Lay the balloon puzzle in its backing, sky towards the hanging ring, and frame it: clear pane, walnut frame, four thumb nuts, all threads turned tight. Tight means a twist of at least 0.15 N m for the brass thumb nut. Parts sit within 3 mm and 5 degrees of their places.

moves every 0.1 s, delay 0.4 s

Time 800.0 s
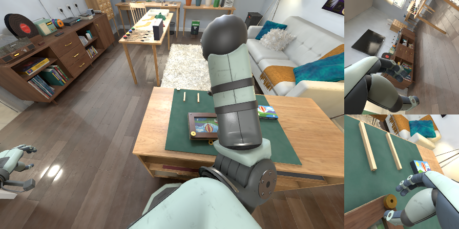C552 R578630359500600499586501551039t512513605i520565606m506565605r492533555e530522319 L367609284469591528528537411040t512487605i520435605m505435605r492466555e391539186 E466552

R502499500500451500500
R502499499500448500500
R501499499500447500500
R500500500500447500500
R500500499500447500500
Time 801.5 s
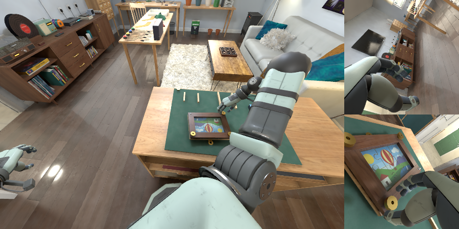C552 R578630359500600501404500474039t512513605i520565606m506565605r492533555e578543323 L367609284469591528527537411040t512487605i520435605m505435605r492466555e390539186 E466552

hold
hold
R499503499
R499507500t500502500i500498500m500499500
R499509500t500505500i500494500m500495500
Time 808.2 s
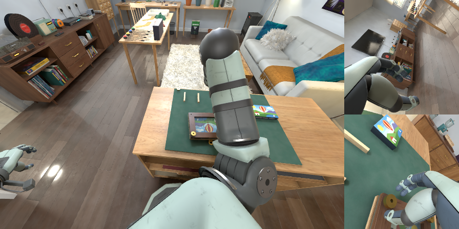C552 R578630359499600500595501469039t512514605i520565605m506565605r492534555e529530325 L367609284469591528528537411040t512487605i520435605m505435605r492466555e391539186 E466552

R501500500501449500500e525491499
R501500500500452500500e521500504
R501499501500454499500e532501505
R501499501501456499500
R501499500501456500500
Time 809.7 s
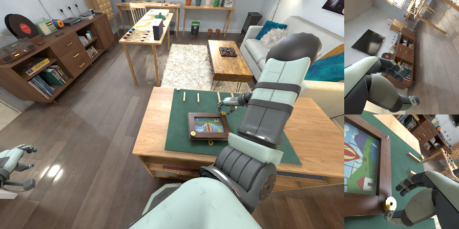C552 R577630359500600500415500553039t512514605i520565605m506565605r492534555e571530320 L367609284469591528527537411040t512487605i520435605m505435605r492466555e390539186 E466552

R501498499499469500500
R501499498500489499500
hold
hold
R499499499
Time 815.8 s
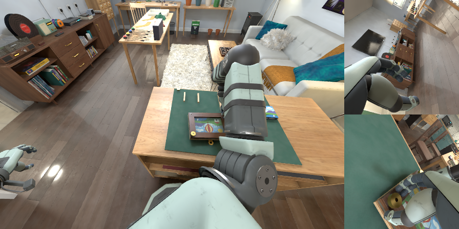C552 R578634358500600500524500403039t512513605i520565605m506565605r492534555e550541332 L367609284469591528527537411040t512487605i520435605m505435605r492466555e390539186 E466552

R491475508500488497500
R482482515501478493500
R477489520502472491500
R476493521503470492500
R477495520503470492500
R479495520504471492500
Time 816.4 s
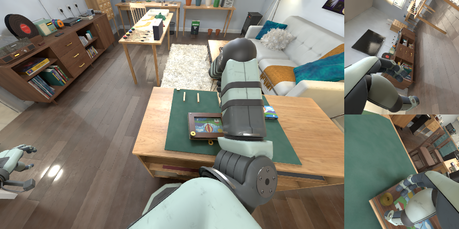C552 R575626361503600501536500407039t512513605i520565605m506565605r492534555e545537331 L367609284468591528527537411040t512487605i520435605m505435605r492466555e390539186 E466552

R479495520506471493500
R478496520506470495500
R478496521506470496500
R479496521506470496500e477498487
R479497522505470498500
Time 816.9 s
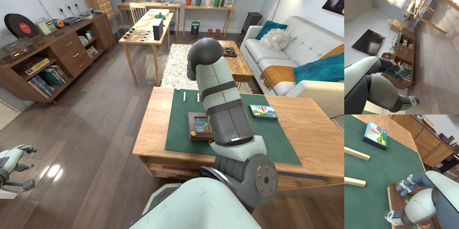C552 R563623373516598513579495439039t512513605i520565605m506565605r492534555e522535327 L367609284469591528527537411040t512487605i520435605m505435605r492466555e391539185 E466552

R479498522504470499500
R479499522502469500500
R479499523501469500500
R480499523500470500500
R480500523498469500500
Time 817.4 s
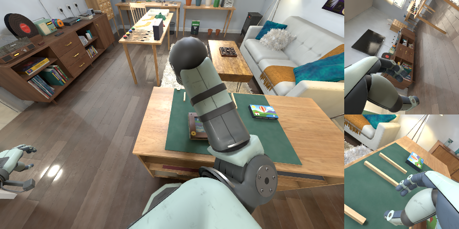C552 R551620386509595530599493491039t512513605i520565605m506565605r492534555e511532320 L367609284469591528528537411040t512487605i520435605m505435605r492466555e391539186 E466552

R480501524497469500500
R479502524496470499500
R479503524495470497500
R479503524494469496500
R479503523494470495500e507514513
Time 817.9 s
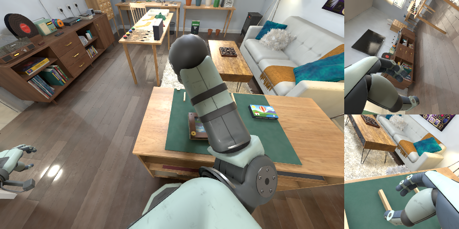C552 R538620399491595530587493548039t512513605i520566605m506565605r492534555e510531318 L367609284469591528527537411040t512487605i520435605m505435605r492466555e391539186 E466552

R478503523494470494500e506518514
R478503523495470493500e507520514
R478503523496470493500
R478505522497471493500
R478508521497472492500
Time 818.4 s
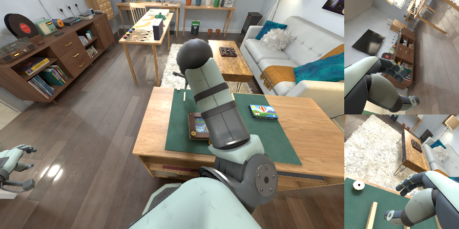C552 R526622411486598513547495588039t512513605i520566605m506565605r492534555e515535324 L367609284469591528527537411040t512487605i520435605m505435605r492466555e391539185 E466552

R482514517498476494500
R488521512500483496500
R494524505501492498500
R498522500
R500513499
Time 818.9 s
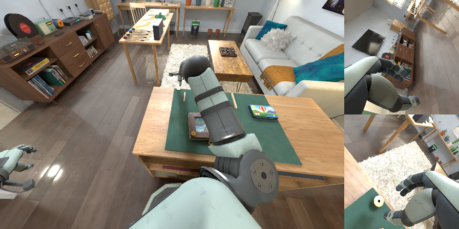C552 R514626423497600500494500600039t512513605i520566605m506565605r492534555e520548332 L367609284469591528527537411040t512487605i520435605m505435605r492466555e391539185 E466552

R501503499500500501500
hold
R501499499500500500500
hold
R501500498
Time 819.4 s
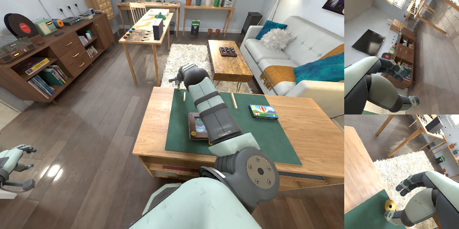C552 R512636426500600500483500598039t512513605i520566605m506565605r492534555e522560336 L367609284469591528527537411040t512487605i520435605m505435605r492466555e391539185 E466552

R503504498
R505509498
R504511498
R502510498
R501510498
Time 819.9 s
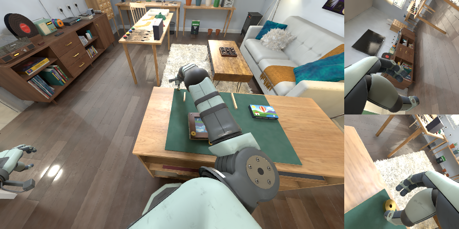C552 R512636426500600500483500598039t512513605i520566605m506565605r492534555e523560336 L367609284469591528527537411040t512487605i520435605m505435605r492466555e391539185 E466552

R501509499
R501505499
hold
Rt501500500
hold
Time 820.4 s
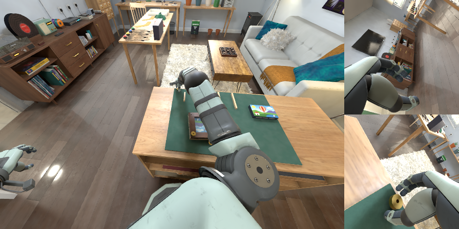C552 R513642425500600500483500598039t512513605i520566605m506565605r492534555e523564337 L367609284469591528527537411040t512487605i520435605m505435605r492466555e391539185 E466552

hold
R501502499
R500503498
R500503498
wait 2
R501500499t501503500i500496500m500496500
R501498498t501505500i500495500m500495500
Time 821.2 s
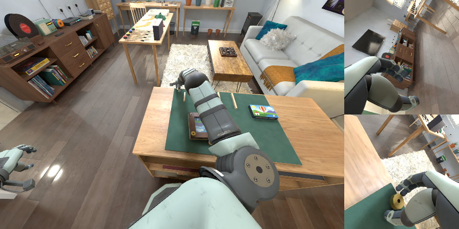C552 R513643426500600500483500598039t512513604i520566605m506565605r492534555e524565337 L367609284469591529527537411040t512487605i520435605m505435605r492466555e391539186 E466552

R501497499i500495500m500495500
Rt500505500i500499500m500495500
Rt500504500m500495500
Rt500504500m500495500
Rt500504500m500495500
Rt500504500m500495500
Rt500501500i500498500m500499500
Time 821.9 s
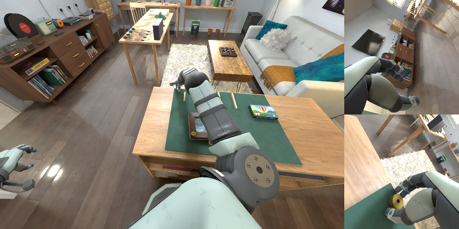C552 R513642425500600500483500598030t513518604i520561606m505560605r492534555e523564337 L367609284469591528527537411040t512487605i520435605m505435605r492466555e391539185 E466552

Rt500506498i499496499m500498498r500500499
Rt500510497i499494499m500496498r500500497
Rt500510497
Ri500496499m499493498
Rt500508498m499492497r500500498
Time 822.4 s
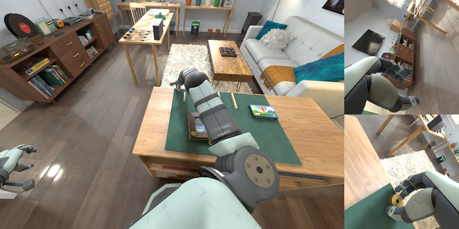C552 R513642426500600500483500598025t513521605i520562606m506555606r492534555e523564337 L367609284469591528527537411040t512487605i520435605m505435605r492466555e391539185 E466552

Rr500500498
Rr500500498
R501499498r500500498
hold
Rr500500498
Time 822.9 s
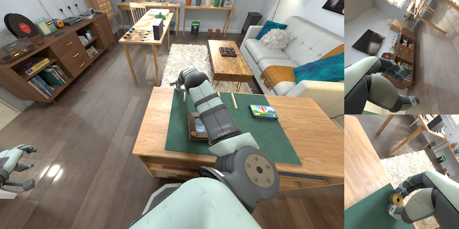C552 R513642425500600500483500598020t513524604i520557604m505556605r492534552e523564337 L367609284469591528527537411040t512487605i520435605m505435605r492466555e391539185 E466552

hold
hold
Rt499509498r500501499
hold
hold
R501498498t499510497i499497500m500492497r500501499
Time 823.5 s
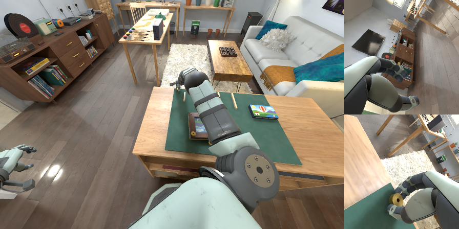C552 R513642425500600500483500598019t514523604i520556604m505555605r492534549e523564337 L367609284469591528527537411040t512487605i520435605m505435605r492466555e391539185 E466552

R501496498t499511497
R500495496m500491497
R500496494t499510497m500492497
R501497495
R501498497
hold
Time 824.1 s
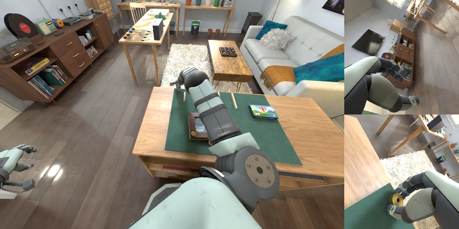C552 R513641425500600500483500598019t513524604i519556605m505555605r492536547e523563336 L367609284469591528527537411040t512487605i520435605m505435605r492466555e391539185 E466552

hold
hold
R501490498
R502479497
R502470495
R502466492500499500500
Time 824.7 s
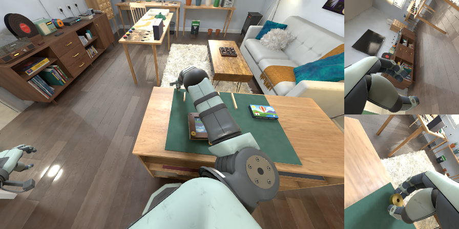C552 R513641424500600500483500598019t513524604i519556605m505555605r492536547e522561336 L367609284469591528527537411040t512487605i520435605m505435605r492466555e391539185 E466552

R504464486501493498500
R506467479503485496500
R507478473505479495500e492474486
R507488470506474495500
R507493470507472495500i500497499m500491497
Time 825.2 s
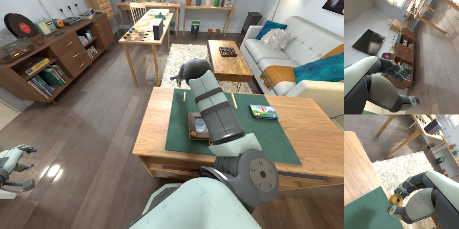C552 R514628421500600500481500598019t513524604i519556605m505555605r492536547e521551333 L367609284469591528527537411040t512487605i520435605m505435605r492466555e391539185 E466552

R508495470508472496500t500512497i500496499
R509496469508472497500t500511498i500497499
R509496470507472498500t500512497i500497499
R509497469505471499500t500514496i499496499m500490496
R509498469503470499500t501515495
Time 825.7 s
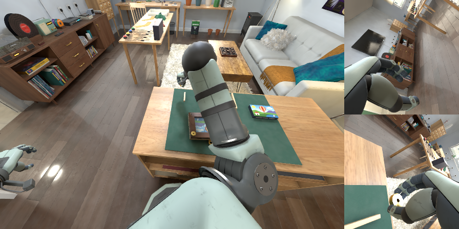C552 R517619407507599514440493580019t513523604i519556605m505555605r492536547e519537327 L367609284469591528528537411040t512487605i520435605m505435605r492466555e391539185 E466552

R510499470502470500500t501516495i499495499m500489496e526502508
R510500470500470500500e535499506
R510501470498470499500e539497503
R509501470497470498500e537498501
R508502470495470497500e533501501
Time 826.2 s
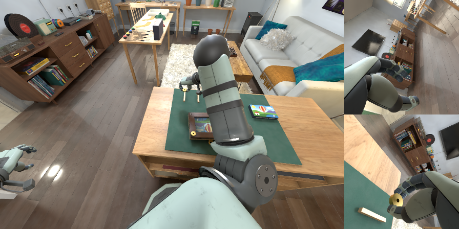C552 R521617391498597526408488537019t513524604i519556605m505555605r492536547e526533327 L367609284469591528527537411040t512487605i520435605m505435605r492466555e391539185 E466552

R508502471494471496500e527503501
R508503472493472495500e520503500
R507503472493472493500e510503501
R507504472494473492500e500501501
R506505472495473492500e489502503
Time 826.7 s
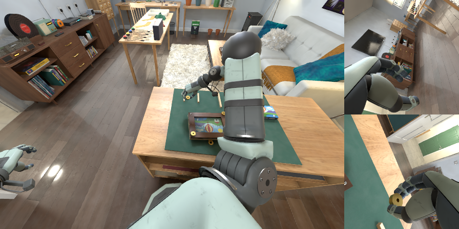C552 R525618375488598517402491483019t513524604i519555605m506555606r492536547e544532328 L367609284469591528527537411040t512487605i520435605m505435605r492466555e390539186 E466552

R505511475496476493500t500514497e481506505
R504518480497481494500t500512497i500496499m499490496
R503522489498490497500t500510497i500497499
R501521496t500511497m499491496
R501513499500500500500
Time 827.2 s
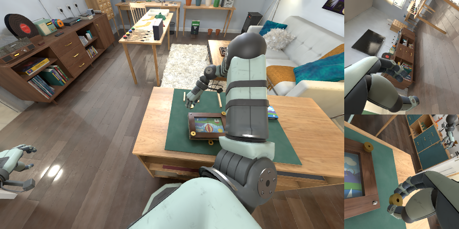C552 R528621360496600502422498437019t513524604i519555605m506555606r492536547e547533329 L367609284469591528527537411040t512487605i520435605m505435605r492466555e390539186 E466552

R501504499
hold
hold
R500500503
R500500507
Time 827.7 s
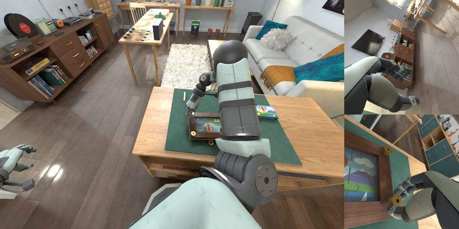C552 R529630356500600500431500427019t513523604i520555604m505554605r492536547e541538331 L367609284469591528527537411040t512487605i520435605m505435605r492466555e391539185 E466552

R500500509
R501500508
hold
hold
R500499499
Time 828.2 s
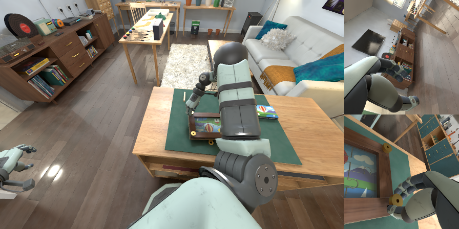C552 R529631358500600500431500427019t513523604i520555604m505554605r492536547e542539332 L367609284469591528527537411040t512487605i520435605m505435605r492466555e391539185 E466552

hold
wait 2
R500501498
R500503498
hold
R500500499
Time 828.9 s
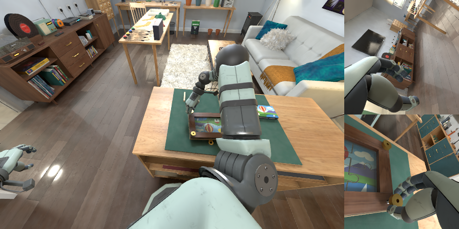C552 R529631360500600500431500427019t513523604i520555604m505554605r492536547e543541333 L367609284469591528527537411040t512487605i520435605m505435605r492466555e391539185 E466552

hold
hold
R500501499
R500503499500501500500
R500504499500508500500
R500503499501515500500
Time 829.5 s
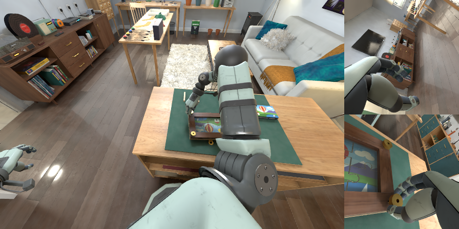C552 R529632360500600500431500427019t513523604i520555604m505554605r492536547e543541333 L367609284469591528527537411040t512487605i520435605m505435605r492466555e391539185 E466552

R501502499501511500500t499513496i499497499
R500502499500504500500t499515496i499496499
Rt500516495i499495499m500491497
Rt500517495
hold
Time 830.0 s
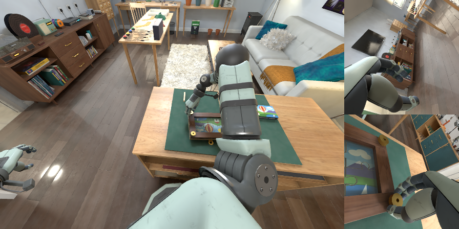C552 R529633360500600500422500437019t513523604i520555604m505554605r492536547e543541333 L367609284469591528527537411040t512487605i520435605m505435605r492466555e391539186 E466552

hold
R500501499500524500500t500516496i499496499
R500501500500547500500t500515496
R500501500501557500500t500514496i499497499m500492497
R500501500501557500500
R500501500500557500500t500514496m500493497
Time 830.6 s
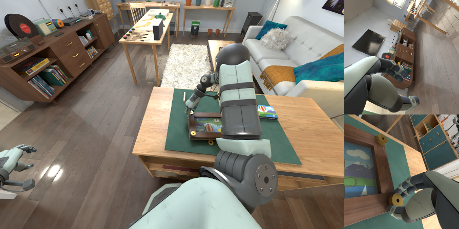C552 R529633360500600500421500438018t513523604i520555604m505554605r492536547e544540333 L367609284469591528527537411040t512487605i520435605m505435605r492466555e391539186 E466552

R501501500500558500500
R501501500501558500500
R501501500501556500500
R501501500500551500500e460489488
R501502500500546500500t500513497i499498500m500493498e467491488
